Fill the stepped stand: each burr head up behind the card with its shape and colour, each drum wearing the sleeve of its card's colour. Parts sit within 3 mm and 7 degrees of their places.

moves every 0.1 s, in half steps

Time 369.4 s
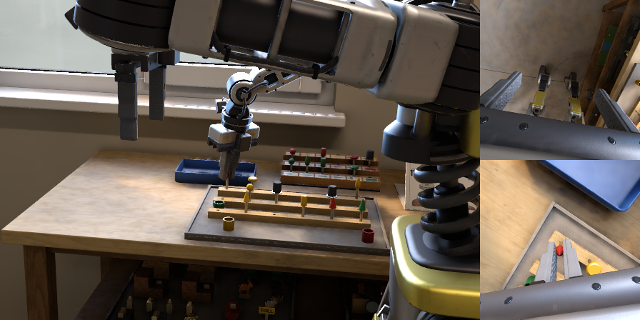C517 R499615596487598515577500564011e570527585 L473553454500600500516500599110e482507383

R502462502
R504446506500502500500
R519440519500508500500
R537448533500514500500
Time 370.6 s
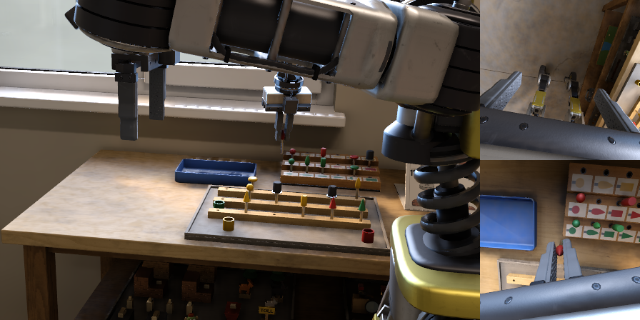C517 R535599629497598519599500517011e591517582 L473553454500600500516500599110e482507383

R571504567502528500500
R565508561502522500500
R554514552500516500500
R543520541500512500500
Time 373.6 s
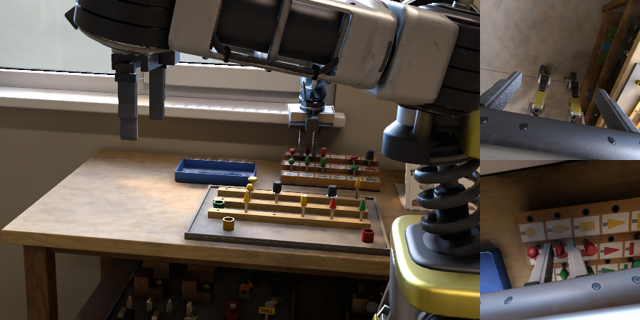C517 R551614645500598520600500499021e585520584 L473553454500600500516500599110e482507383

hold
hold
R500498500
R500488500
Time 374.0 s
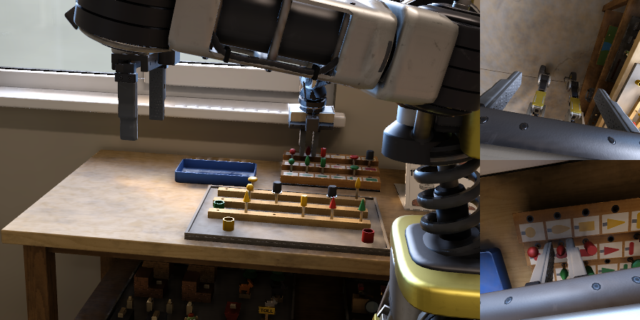C517 R551614645500598520600500499019e585520584 L473553454500600500516500599110e482507383

R500476500
R500460498
R497456490
R493474466500494500500
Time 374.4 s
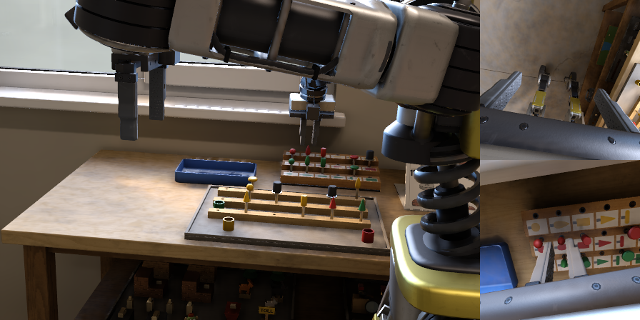C517 R551605643500598520600500500019e590517583 L473553454500600500516500599110e482507383

R483494441498486500514e533484489
R474500420498480500500e537488487
R465500408500474500500
R455500405500468500500
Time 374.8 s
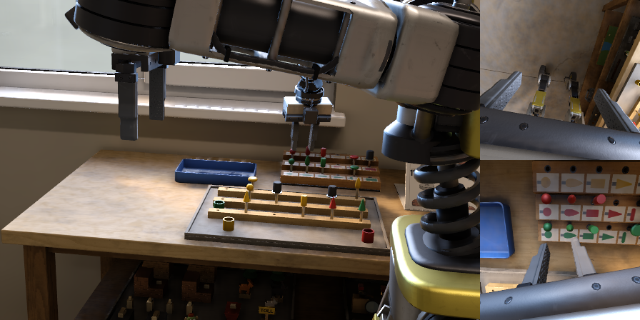C517 R545605625497598520599500517033e597514580 L473553454500600500516500599110e482507383

R445500406498464500500
R435500409498464500500
R429502417500466500500
R426502428500468500500
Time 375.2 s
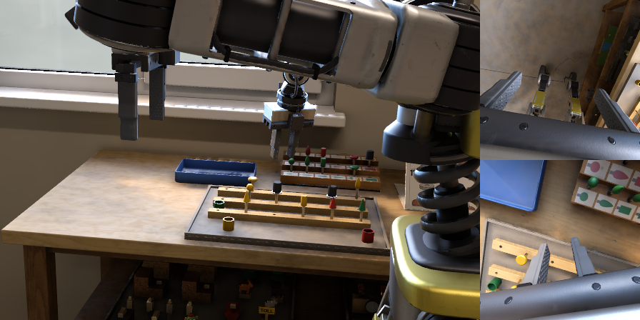C517 R530605606492598518590500543033e595513581 L473553454500600500516500599110e482507383

R427504437498472500500
R434510451498480500500
R445516464500486500500
R460520475500492500500
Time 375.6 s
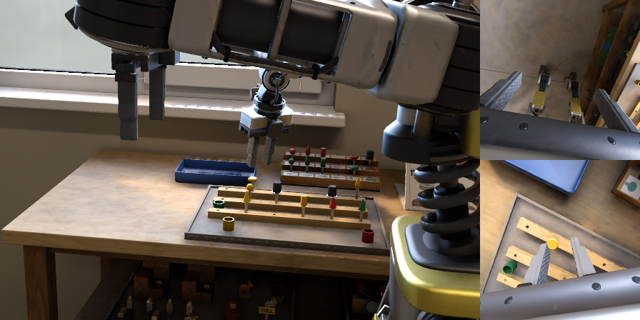C517 R517608596489598516583500555033e587518583 L473553454500600500516500599110e482507383

R475522484
R488520495
R496514498
hold
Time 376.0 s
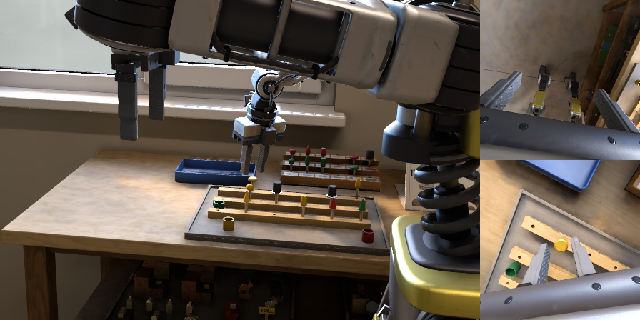C517 R514611595489598516583500555033e582521584 L473553454500600500516500599110e482507383

hold
R502510500
R502518500
R500522500
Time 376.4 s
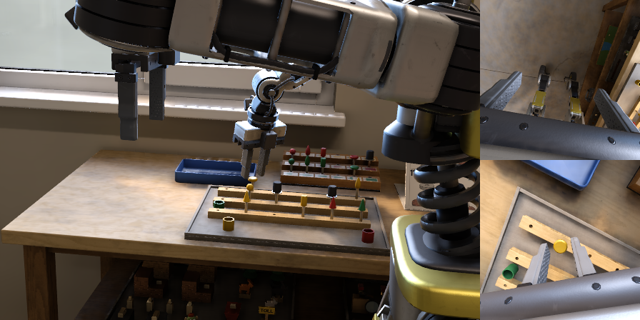C517 R515614595489598516583500555033e582521584 L473553454500600500516500599110e482507383

R500520500
R500516500
R500510500
R500506500
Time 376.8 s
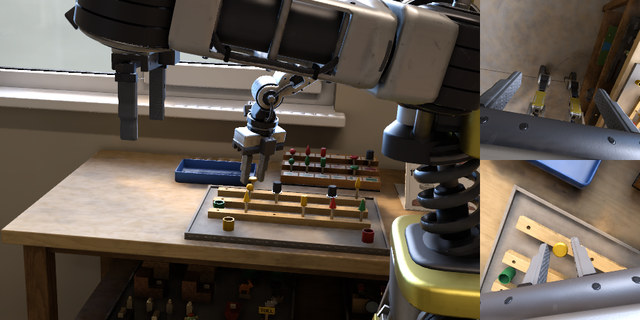C517 R514617595489598516583500555033e580522585 L473553454500600500516500599110e482507383

hold
hold
R500498500500500500480
hold
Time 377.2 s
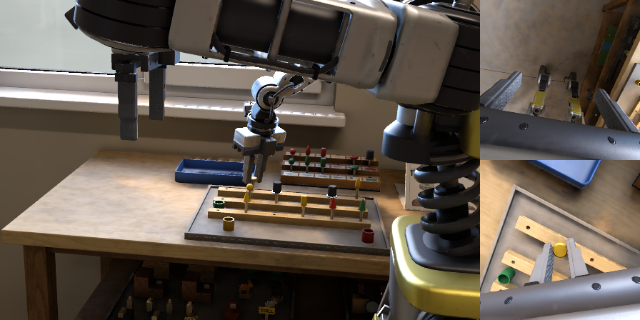C517 R514617595489598516583500555021e580522585 L473553454500600500516500599110e482507383

hold
R500500500
hold
R500500500500500500490
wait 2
R500490500
R500478500
R502458502
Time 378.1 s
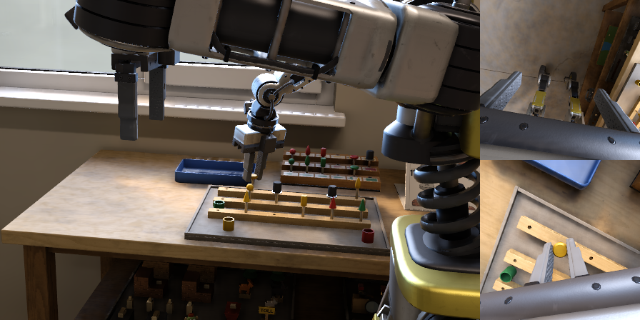C517 R514615595489598516583500555020e581521585 L473553454500600500516500599110e482507383

R508442503500502500500
R531440514500508500500
R554450526500512500500e561474485
R577466538500518500500e571474478
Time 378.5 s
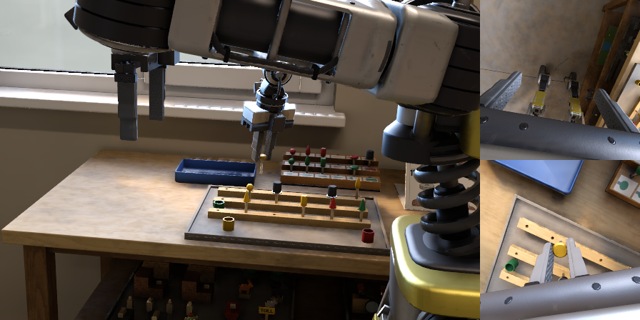C517 R521603598490598517586500551020e591516582 L473553454500600500516500599110e482507383

R592480547500522500500
R596492553500524500500
R595498559500526498500
R591500565500528498500
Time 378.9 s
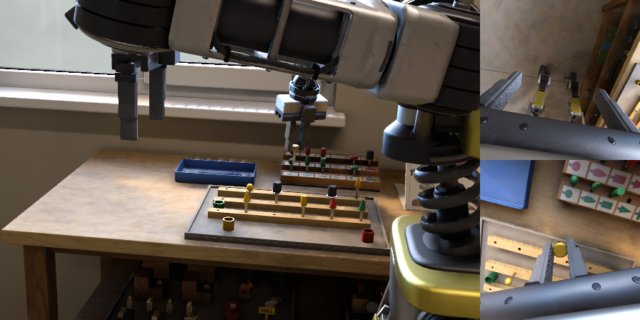C517 R541600609493598518594500535020e603510577 L473553454500600500516500599110e482507383

R590500569500528500500e533492481
R586500572500528500500
R582500574500528500500
R578500578500526500500
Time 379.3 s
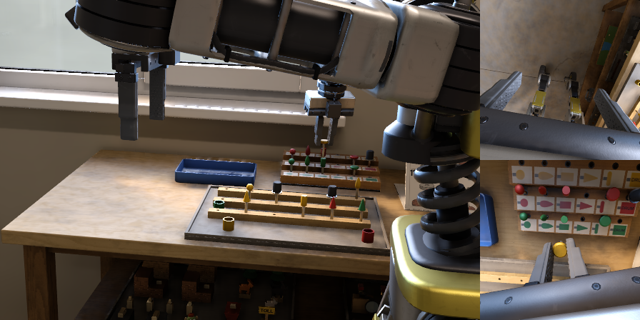C517 R558600623497598519599500516020e608509574 L474553454500600500516500599110e482507383

R574500580500524500500
R566500579502522498500
R558502576502520498500e483528513
R549504568502514500500
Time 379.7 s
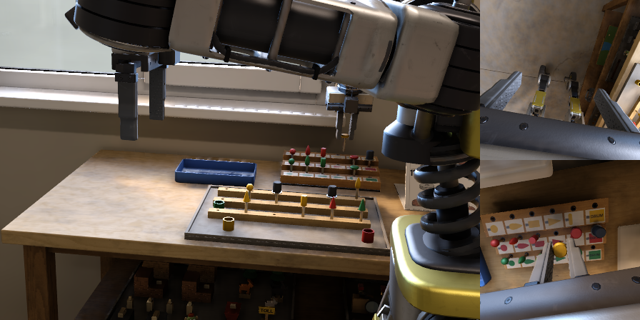C517 R574600640501598519600500498020e606513576 L473553454500600500516500599110e482507383

R541506559500510500500
R532512546
R521516533
R512516519502502500500
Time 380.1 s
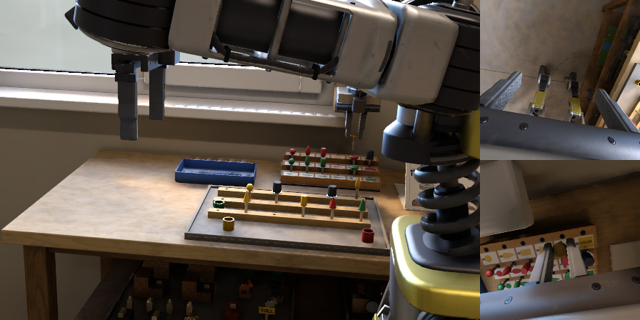C517 R582603652501598519600500492020e600518579 L473553454500600500516500599110e482507383

R503512508
R500506502
hold
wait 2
R500502498
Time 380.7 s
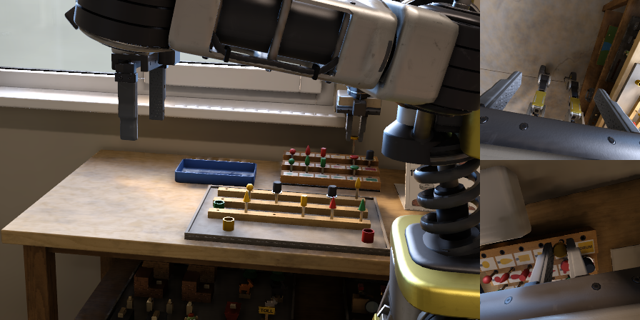C517 R583605653502598519600500491020e598519580 L473553454500600500516500599110e482507383

R500506496
R500508496
R500510496
R500512498
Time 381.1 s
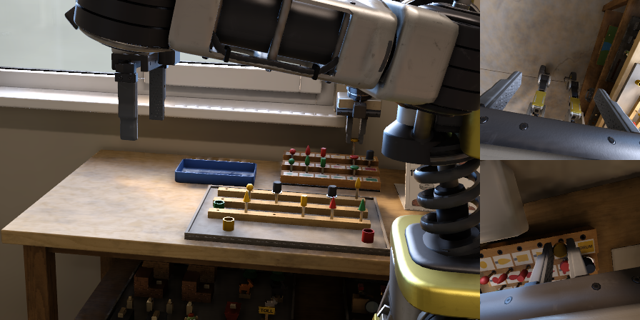C517 R583606653502598519600500491020e598519580 L473553454500600500516500599110e482507383

R500512500
R500512500
R500518500
R500522498
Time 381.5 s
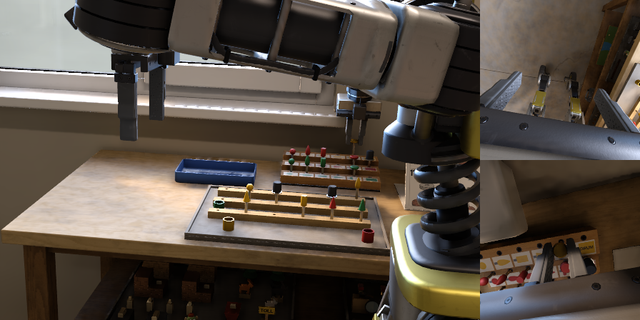C517 R583607653501598520600500491021e597520580 L473553453500600500516500599110e482507383

R500502500
hold
hold
hold
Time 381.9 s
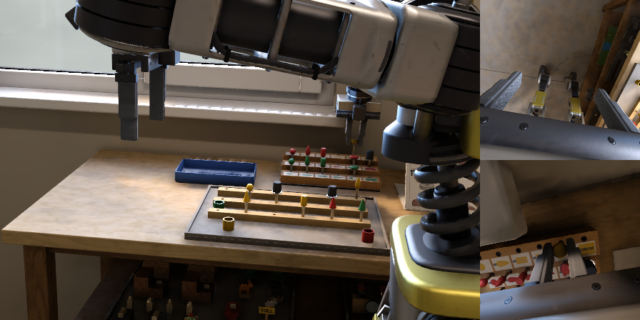C517 R583607653502598519600500491020e597520580 L473553454500600500516500599110e482507383

R500498498
hold
R500498498
R500494498
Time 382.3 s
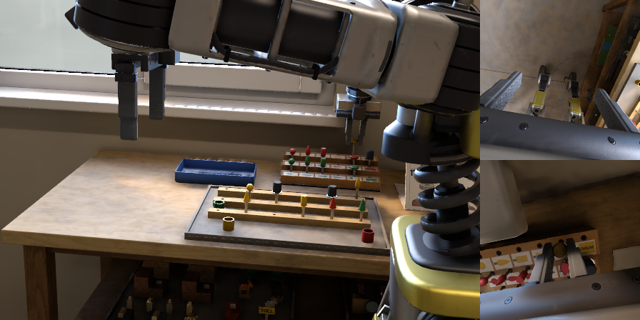C517 R583607653502598519600500491020e598519580 L473553454500600500516500599110e482507383

R500490498
R500490500
R500492500
R500494500
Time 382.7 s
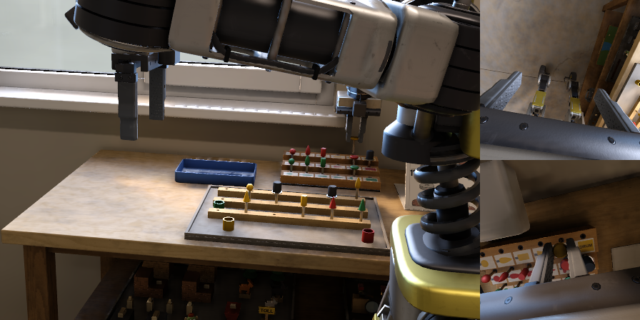C517 R583605653502598519600500491020e599519580 L473553454500600500516500599110e482507383

R500496500
hold
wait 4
R502500500
hold
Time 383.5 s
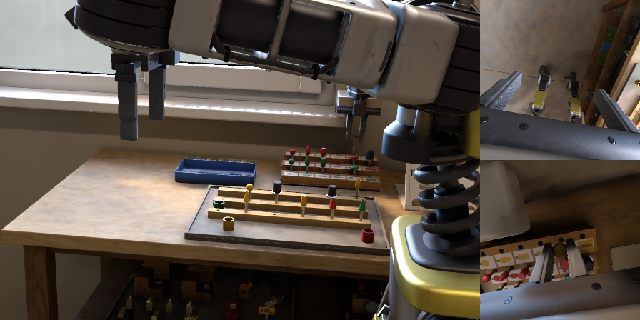C517 R583605653502598519600500491020e599518580 L473553454500600500516500599110e482507383

hold
hold
R500502502
R500506504
R498508504
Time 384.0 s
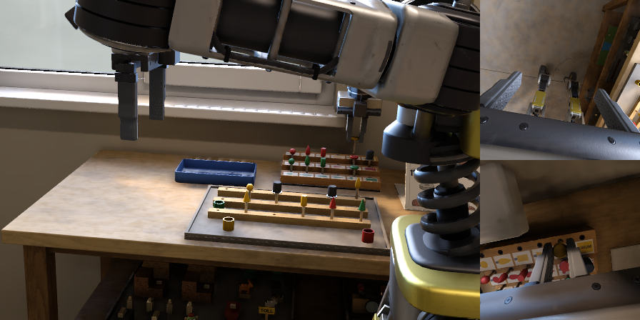C517 R583605653502598519600500491020e598519580 L473553454500600500516500599110e482507383

R498510502
R500512500
R500512500
R500512500
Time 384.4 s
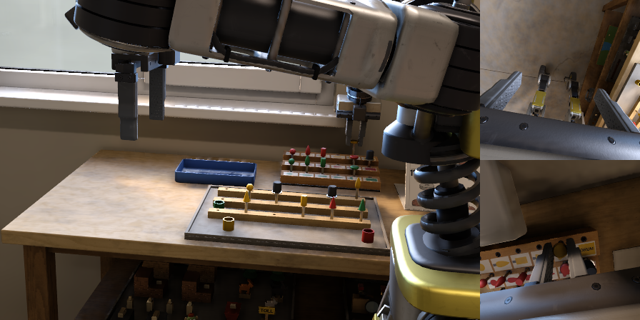C517 R583608653502598519600500491020e597520581 L473553454500600500516500599110e482507383

R500512500
R500512498
R500510498
R500510500
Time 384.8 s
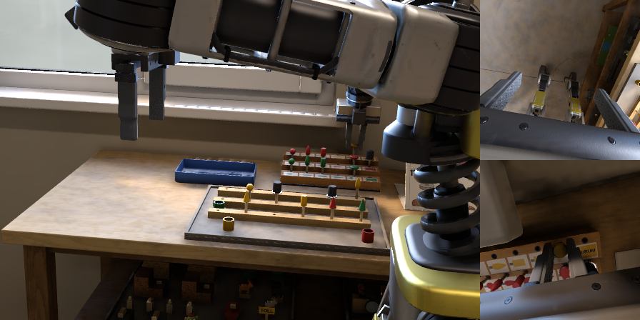C517 R583610653502598520600500491020e596521581 L473553454500600500516500599110e482507383

R500508500
hold
hold
hold
R500500500500500500510
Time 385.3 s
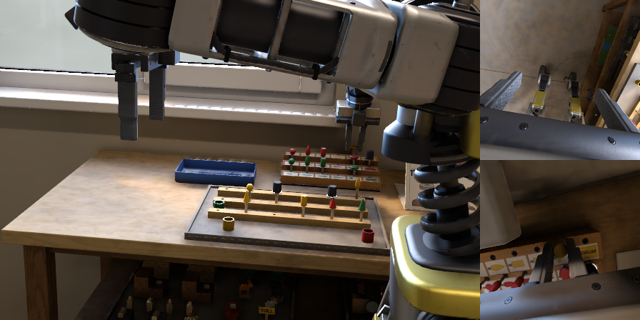C517 R583611653502598519600500491020e595521581 L473553454500600500516500599110e482507383

R500500500500500500508
hold
hold
R500496500
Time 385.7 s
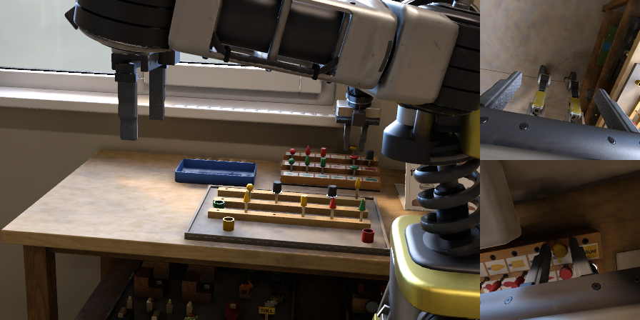C517 R583611653502598519600500491028e595521581 L473553454500600500516500599110e482507383

R500488500
R496476494500498500500
R487466485500496500500
R474468470500494500500
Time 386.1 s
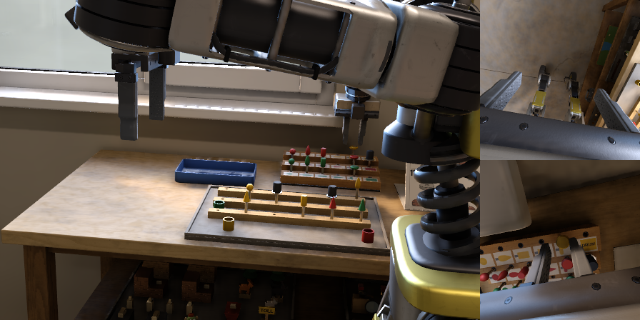C517 R581605651501598520600500493028e599518580 L473553454500600500516500599110e482507383

R456478453502490500500
R441488438502484500500
R430496427502480500500e523476486
R428500421502476500500e519484488
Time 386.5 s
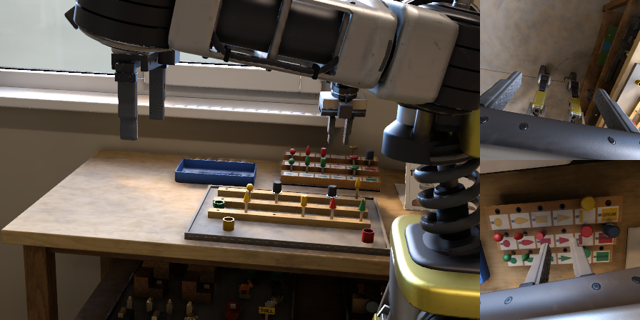C517 R567603637499598522600500506028e605512577 L473553454500600500516500599110e482507383

R426500422502474502500
R426500422502472502500
R426500420502470502500
R428500419502470502500
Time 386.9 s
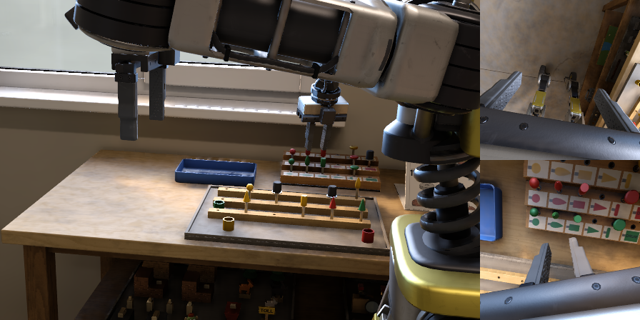C517 R551603619493597523596500528028e606509575 L473553454500600500516500599110e482507383

R428500421502470502500e492504505
R426500422502472502500e487512509
R426500422502472502500e481514512
R426500422502472502500
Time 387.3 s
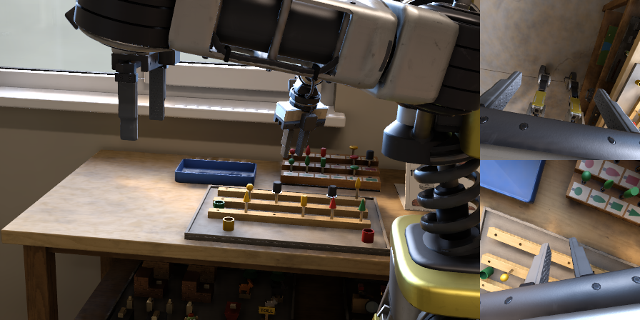C517 R535603602487596523588500548028e603510577 L473553454500600500516500599110e482507383

R428500421502474502500
R430502423502476502500
R434502429502480502500
R443504438502484502500
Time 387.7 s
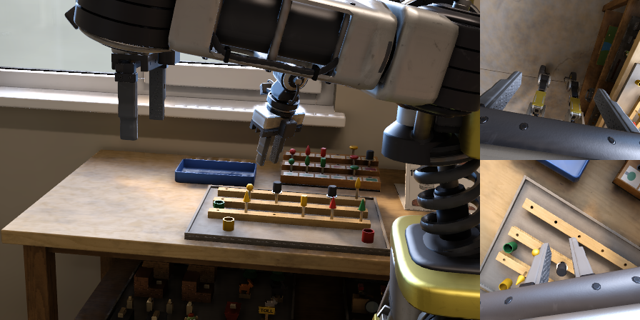C517 R520603586482596523578500562028e594515581 L473553454500600500516500599110e482507383

R452510448500488502500
R463516459500492500500
R474522470
R485522483
